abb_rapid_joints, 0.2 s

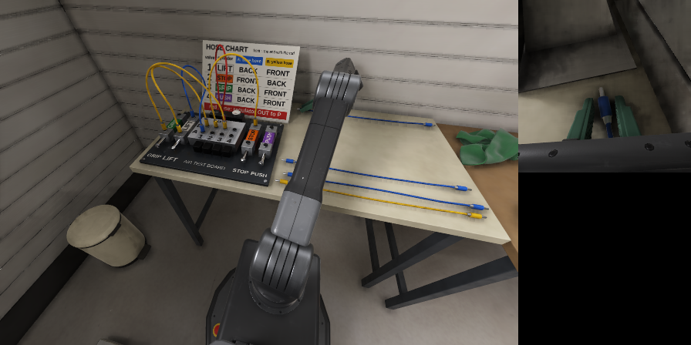R joints 10 66 26 50 91 88, 795 1 16, 10 76 -64, 99 -14 0, 26. Torso joints 287. Base. Head 13 48. Camera -90 17 507, 65 15 -75, 23 -97 0
MoveAbsJ [10.1,65.7,25.7,50.2,90.8,87.7], vmax, fine, tool0;
g_MoveTo 26.3;
Set_torso [286.6];
Set_base [0.0,0.0,0.0];
Set_head [13.1,48.0];

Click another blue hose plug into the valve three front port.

MoveAbsJ [10.1,65.7,25.6,50.2,90.9,87.8], vmax, fine, tool0;
g_MoveTo 0.3;
Set_base [-0.2,-0.1,0.0];
